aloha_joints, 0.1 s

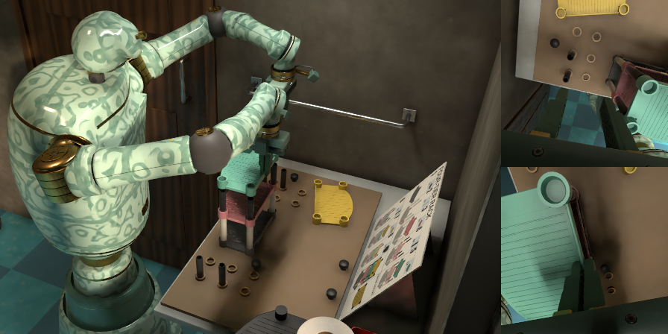R joints 110 -1 -100 76 136 -102 33, 475 63 243, 0 -1 -100, 96 -28 0, 2. L joints 119 46 -101 97 141 -112 70, 503 247 306, 1 0 -100, -28 -96 0, 40. Torso joints 316. Base. Camera 552 -1130 1114, -8 81 -59, 99 11 2
[2.074, 0.807, -1.766, 1.692, 2.459, -1.957, 1.221, 0.36, 1.919, -0.023, -1.737, 1.322, 2.368, -1.774, 0.576, 0.02, 0.316, 0.000, 0.000, 0.000]

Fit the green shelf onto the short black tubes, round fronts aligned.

[2.074, 0.807, -1.766, 1.692, 2.459, -1.957, 1.221, 0.36, 1.902, -0.007, -1.734, 1.332, 2.353, -1.755, 0.572, 0.00, 0.316, 0.000, 0.000, 0.000]
